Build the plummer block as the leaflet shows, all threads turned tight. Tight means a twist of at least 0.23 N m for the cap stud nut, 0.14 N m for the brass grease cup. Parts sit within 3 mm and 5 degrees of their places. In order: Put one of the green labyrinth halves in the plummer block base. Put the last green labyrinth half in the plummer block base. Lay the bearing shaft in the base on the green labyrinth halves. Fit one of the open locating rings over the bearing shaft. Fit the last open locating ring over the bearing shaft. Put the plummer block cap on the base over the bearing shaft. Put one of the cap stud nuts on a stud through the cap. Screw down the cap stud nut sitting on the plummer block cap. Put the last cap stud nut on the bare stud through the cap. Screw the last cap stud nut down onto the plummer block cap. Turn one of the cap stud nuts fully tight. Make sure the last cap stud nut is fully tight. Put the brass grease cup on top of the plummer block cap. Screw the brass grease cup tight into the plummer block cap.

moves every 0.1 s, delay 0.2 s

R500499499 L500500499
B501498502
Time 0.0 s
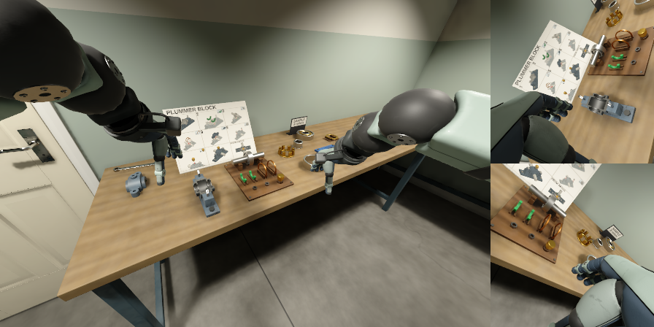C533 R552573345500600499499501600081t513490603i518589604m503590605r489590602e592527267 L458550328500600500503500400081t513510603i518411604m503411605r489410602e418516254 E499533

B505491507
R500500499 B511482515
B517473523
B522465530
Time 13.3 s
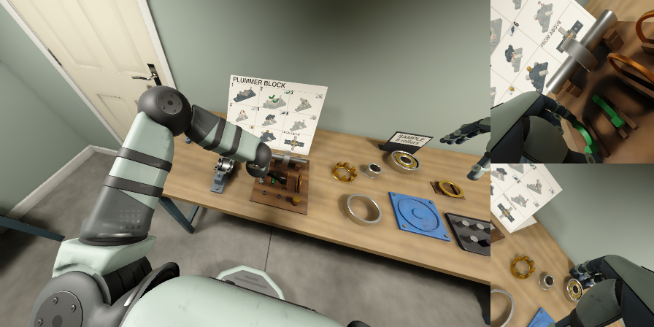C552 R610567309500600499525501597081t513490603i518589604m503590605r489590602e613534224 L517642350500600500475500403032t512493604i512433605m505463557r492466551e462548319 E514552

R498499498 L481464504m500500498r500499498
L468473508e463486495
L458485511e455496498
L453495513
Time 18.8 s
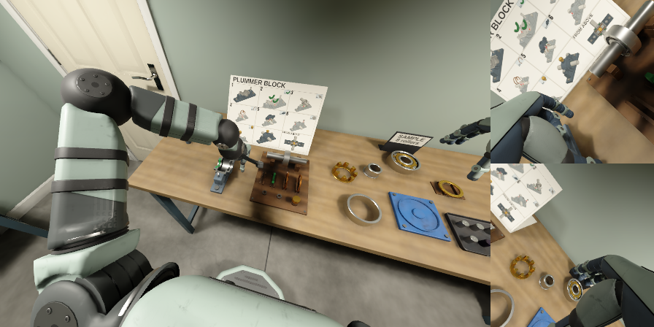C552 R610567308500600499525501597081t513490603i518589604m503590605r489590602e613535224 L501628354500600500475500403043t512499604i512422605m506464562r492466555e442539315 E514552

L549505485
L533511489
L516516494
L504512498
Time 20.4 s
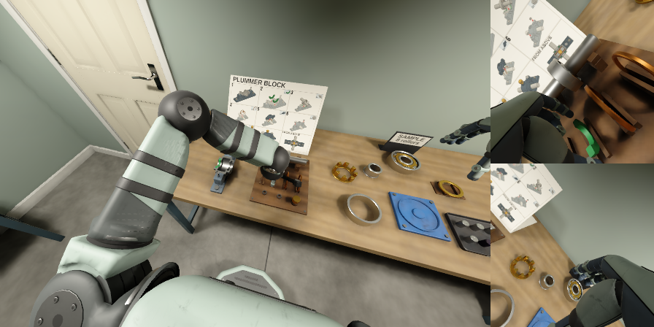C552 R610567308500600499525501597081t513490603i518589604m503590605r489590602e613535224 L528642347501600500475500403043t512499604i512422605m506464562r492466555e471549317 E514552

Lt500496500i500504500
Lt500495500i500506500
Lt500495500
Lt500496500i500506500
Lt500496500i500506500
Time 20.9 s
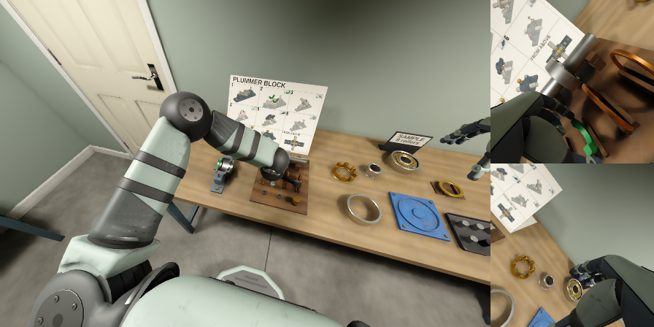C552 R610567308500600499525501597081t513490603i518589604m503590605r489590602e613535224 L528642347501600500475500403038t512495604i512427605m506464562r492466555e471550317 E514552

Lt500496500
Lt501500500i500502500
Lt501496500i501505500r500500499
Lt501491500i501510500m500500498r500500497
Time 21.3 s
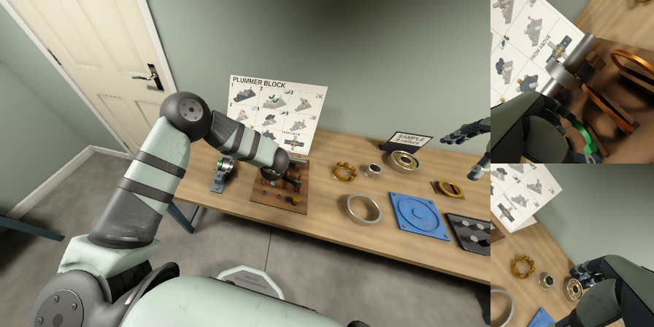C552 R610567308500600499525501597081t513490603i518589604m503590605r489590602e613535224 L528642347501600500475500403033t512493604i512431605m506464562r492466555e471549317 E514552

Lt500488499i501511499m500500497
hold
Lt500487499i501512498m500500497r500500498
Lm500500497r500500498
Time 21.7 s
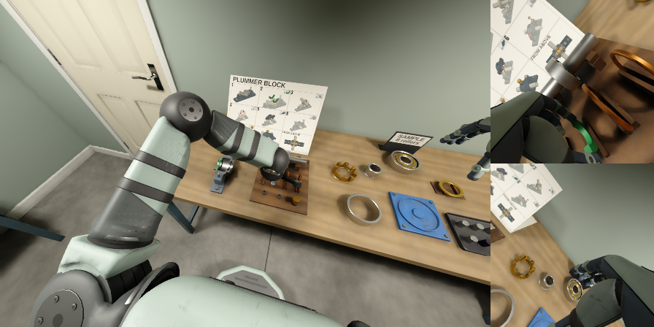C552 R610567308500600499525501597081t513490603i518589604m503590605r489590602e613535224 L528642347501600500475500403032t513492604i512432605m506464560r492466553e471549317 E514552

Lr500500498
hold
L499493499i501512499m500500497r500500498
L499482499
L492471501
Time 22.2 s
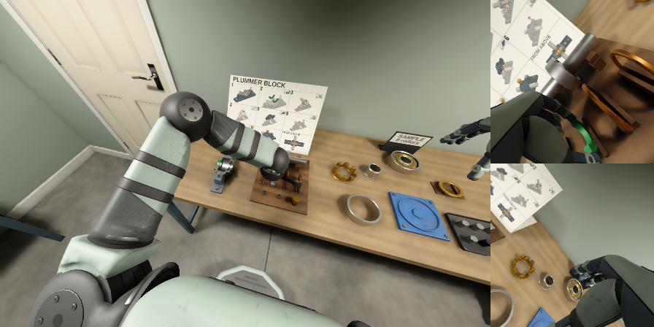C552 R610567308500600499525501597081t513490603i518589604m503590605r489590602e613534224 L528642347501600500475500403031t513492604i513432605m506464557r492466551e471549317 E514552

L480465504m500499498r500499498
L466469508
L453482512
L446493514e449497503
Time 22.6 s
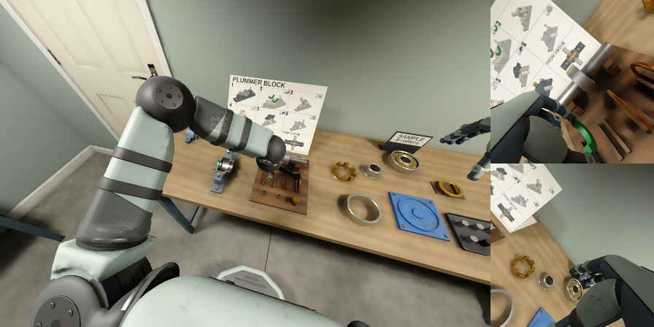C552 R610567308499600499525501597081t513490603i518589604m503590605r489590602e613535224 L524632348501600500476500403031t512492604i512432605m506464554r492466549e465542315 E514552

L445498515m500499500r500499499
L445499514
L445500513
L452501511
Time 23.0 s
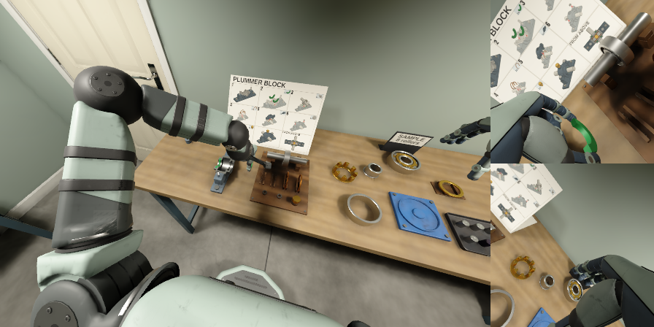C552 R610567309500600499524501597081t513490603i518589604m503590605r489590602e613534224 L501627354501600500476500403032t512492604i512432605m506462553r492465547e445539315 E514552

L465503508
L479504505
L491503502
L498500500
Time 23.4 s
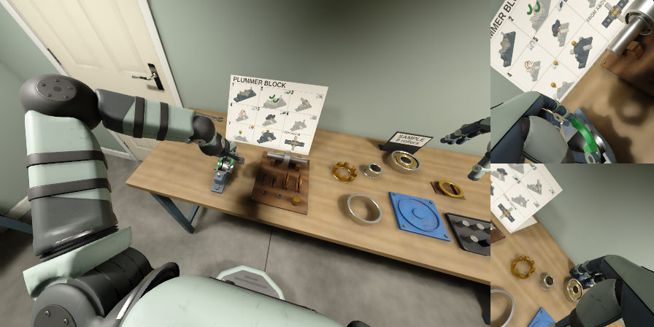C552 R610567308500600499524501597081t513490603i518589604m503590605r489590602e614535224 L484628358501600500476500403032t512492604i512432605m506462553r492464547e426540312 E514552

hold
hold
L499503500
L499507500
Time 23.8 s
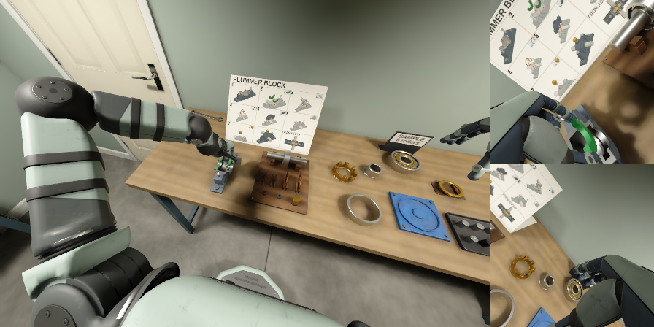C552 R610567308500600499525501597081t513490603i518589604m503590605r489590602e613535224 L482628358501600500476500403032t512492604i512432605m506462553r492464547e424541312 E514552

L499512500
L500514500e501511506
L500513499
L499510499t500491499i501509499
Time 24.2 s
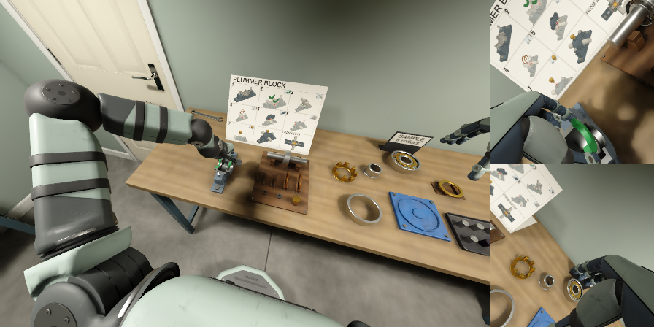C552 R610567309500600499525501597081t513490603i518589604m503590605r489590602e613534224 L482632359500600500476500403032t512492604i512432605m506462553r492464547e425542313 E514552

L499505499t500497500i500503500
Lt500501500i500499500
hold
Lt500501500i500499500
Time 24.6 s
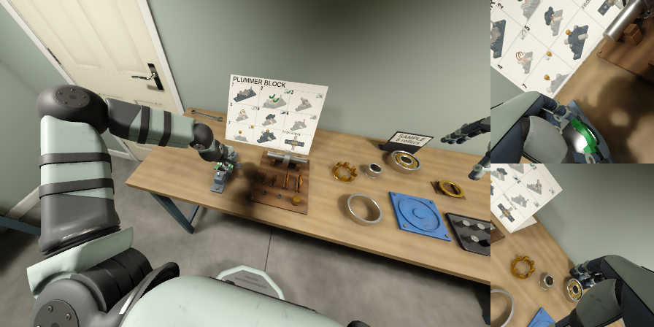C552 R610567308500600499525501597081t513490603i518589604m503590605r489590602e613534224 L482636359500600500476500403033t512493604i512432605m506462553r492464547e425545314 E514552

Lt500501500i500499500
Lt500503500i500497500
Lt500504500i500494500m500501503r500501502
Li500495500m500500505r500501504
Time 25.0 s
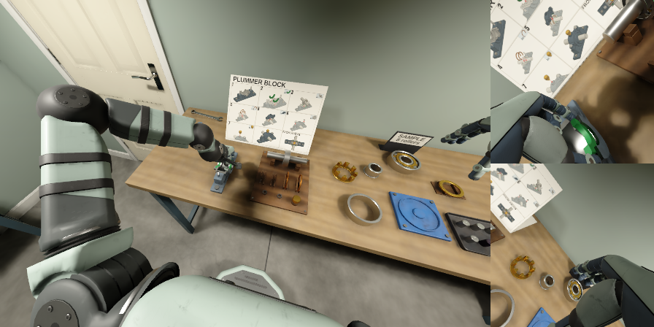C552 R610567308500600499525501597081t513490603i518589604m503590605r489590602e613534224 L482636359500600500476500403036t512494604i512430605m506462553r492464547e425545314 E514552

Lt500501500m500500505r500501504
Lm500500505r500501505
Lm500501504r500501505
Lm500501504
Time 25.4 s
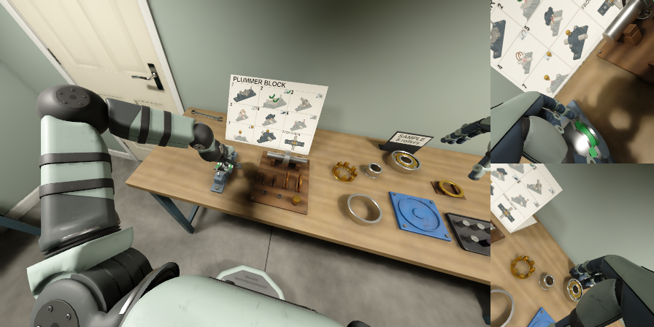C552 R610567308500600499525501597081t513490603i518589604m503590605r489590602e613534224 L482636359500600500476500403041t512497604i512425605m506462557r492466550e425545314 E514552

hold
Lr500500501
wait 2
L499489499
L500478499t500498500i500502500
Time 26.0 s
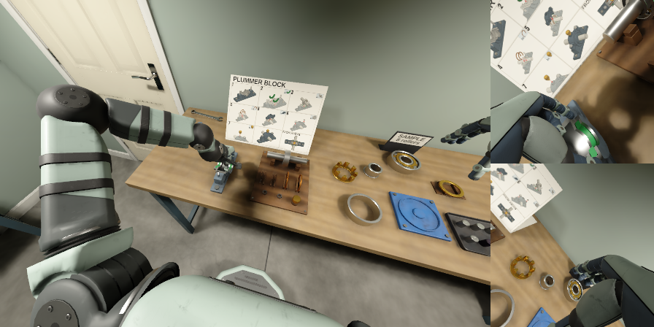C552 R610567308500600499525501597081t513490603i518589604m503590605r489590602e613534224 L482636359500600500476500403040t512497604i512425605m506463562r492467555e425545314 E514552

L507467500t500495500i500505500
L514463502501503500500t500492500i500509500
L522471503503514501500t500490500i500507500
L526485503505525503500t500496500
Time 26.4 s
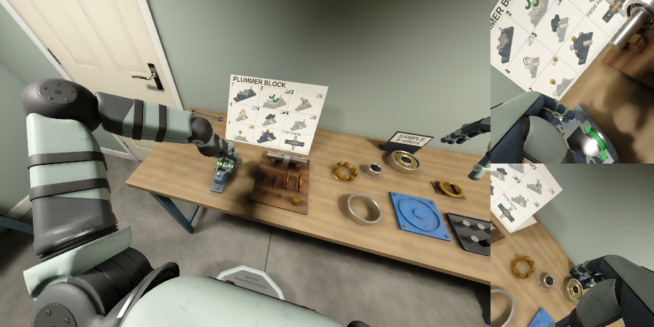C552 R610567308500600499525501597081t513490603i518589604m503590605r489590602e613534224 L484628359501600500476500403038t512495604i512426605m506463562r492467555e425541312 E514552

L531494504506530503500t500501500i500501500
L536497505506531503500t501500500i500503500e511508509
L539499505506531503500t500501500i500501500e516510511
L540500505506531503500t501495500i501505500
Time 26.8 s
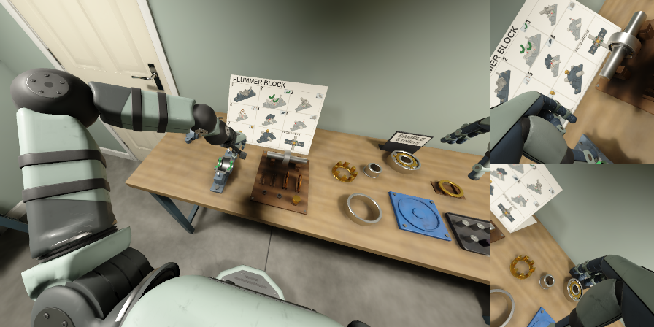C552 R610567309500600499525501597081t513490603i518589604m503590605r489590602e613534224 L494620361498600506448504415028t512489604i512433605m506463562r492467555e427538311 E514552

L541499505506531502500t500499500i500501500
L541499505506531502500
L540500505506531503500t500495500i500505500
L539500505506531503500t500499500i500501500
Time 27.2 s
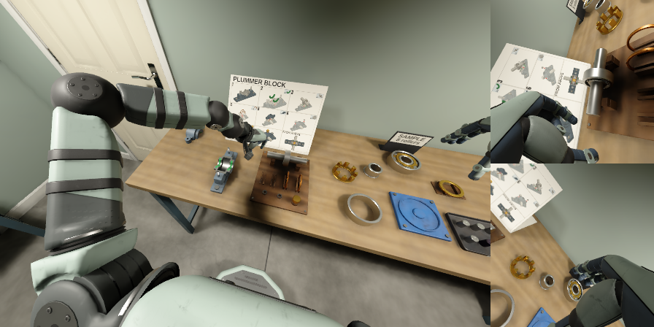C552 R610567308500600499525501597081t513490603i518589604m503590605r489590602e613534224 L512619364498599515416506446025t513487604i513437605m506463562r492467555e436541315 E514552

L538500505506531503500t500497500i500502500
L536500505506531502500t499500500i500498500
L532501504506529502500i500498500
L527503503506526502500
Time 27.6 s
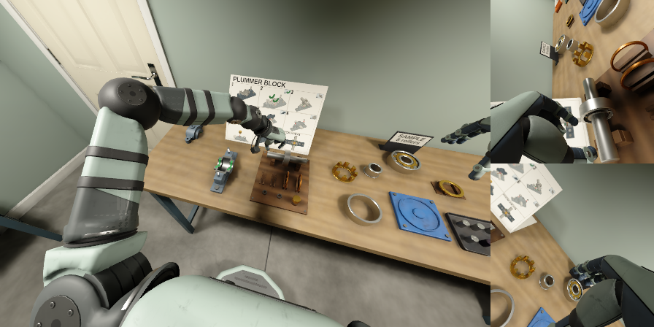C552 R610567308500600499525501597081t513490603i518589604m503590605r489590602e613534224 L529620367501597523401504489022t513485604i513438605m506463562r492467555e450545318 E514552

L520508502503516501500
L513512501501506500500
L505510501
hold
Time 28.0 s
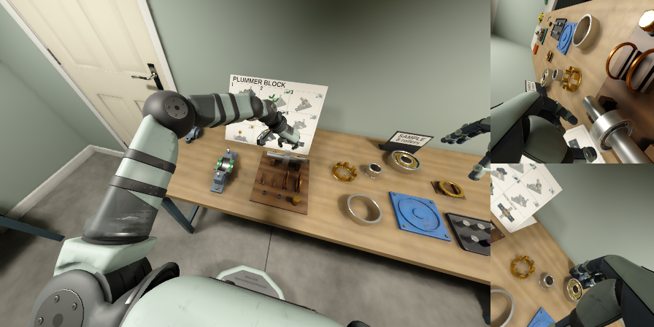C552 R610567308500600499525501597081t513490603i518589604m503590605r489590602e613534223 L541621369508596528403500525023t512485605i513436605m506463562r492467555e463551320 E514552

hold
hold
hold
hold
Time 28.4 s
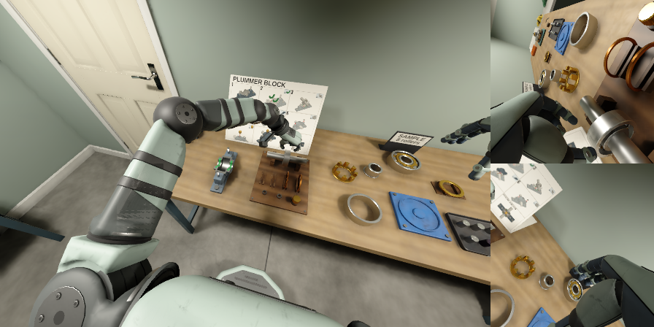C552 R610567308500600499524501597081t513490603i518589604m503590605r489590602e613534223 L543624369508596528403500526023t512485605i513436605m506463562r492467555e465554320 E514552

hold
L498499499
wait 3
L499504499
L499510499
L499514499
L499515499
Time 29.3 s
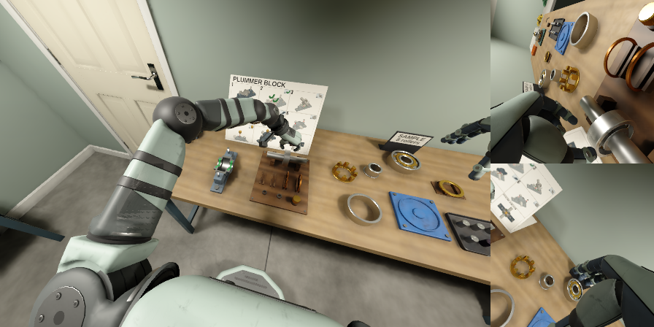C552 R610567308500600499525501597081t513490603i518589604m503590605r489590602e613534224 L543624370508596528403500525023t512485605i513436605m506463562r492467555e465554320 E514552

L499513499
L499509499
L499504499
hold
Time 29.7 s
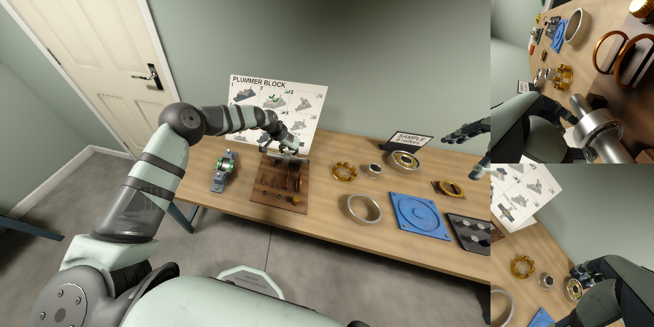C552 R610567308500600499525501597081t513490603i518589604m503590605r489590602e613534223 L543631369508596528403500525023t512485605i513436605m506463562r492467555e466557321 E514552

hold
Lt500496500i500504500
Lt500495500i500505500
Lt500495500i500505500
Lt500495500i500505500
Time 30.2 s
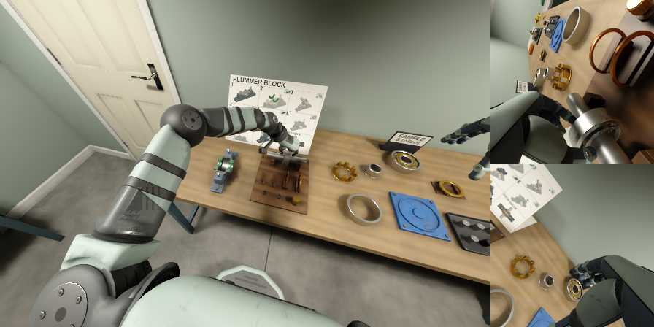C552 R610567308500600499525501597081t513490603i518589604m503590605r489590602e613534223 L543632369508596528403500525020t512484605i513438605m506463562r492467555e466558321 E514552

Lt500496500i500505500
Lt500496500i500505500
Lt500498500i500506500
Lt500499500i500502500
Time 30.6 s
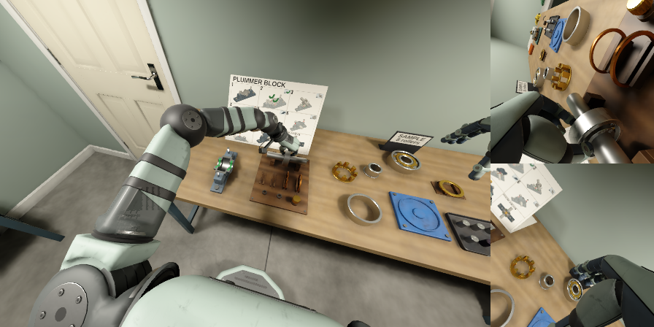C552 R610567308500600499525501597081t513490603i518589604m503590605r489590602e613534223 L543632369508596528403500525012t512479605i513444606m506463562r492467555e466558321 E514552

Lt501486496i502514495m500500499r500500499
Lt503473490i505525489m500500497r500500498
Lt505465483i507533482
Lm500500497r500500497
Lt504465483i507533482m500500497
Lr500500498
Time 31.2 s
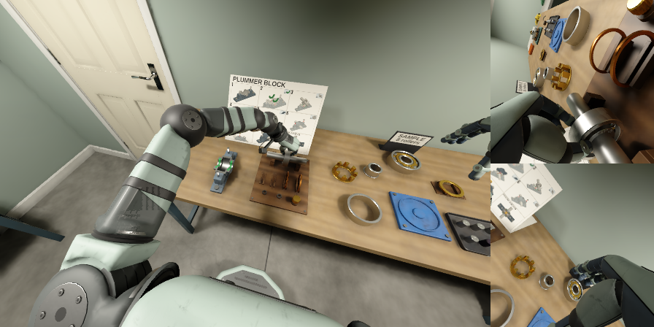C552 R610567308500600499525501597081t513490603i518589604m503590605r489590602e613534223 L543632369508596528403500525009t513476604i513447605m506463560r492466554e466558321 E514552

Lt504466483m500500497r500500498
hold
Lm500500497r500500498
hold
Lm500500498r500499498
L499498499
